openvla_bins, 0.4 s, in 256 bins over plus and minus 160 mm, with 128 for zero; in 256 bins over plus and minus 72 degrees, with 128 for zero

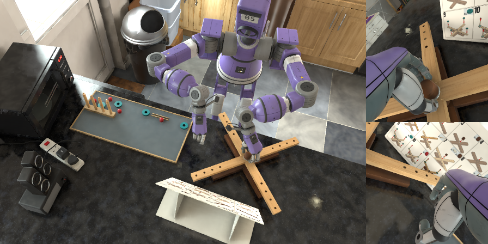R 85 70 1423, -1 56 83, -1 83 -56, 28, tips 16 18 107, 16 76 107, 6 44 74, -10 40 66. L 304 158 1411, -3 56 83, -56 -70 45, 39, tips 15 -20 124, 24 -74 125, 6 -73 125, -10 -41 66. Base. Camera 1345, 1 -57 -82

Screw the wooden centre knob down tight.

128 128 128 128 128 128 73 128 128 128 128 128 128 128 128 128 128 128 128 129 128 128 129 84 62 82 128 125 128 128 132 128 128 131 128 128 128 128 128 128 128
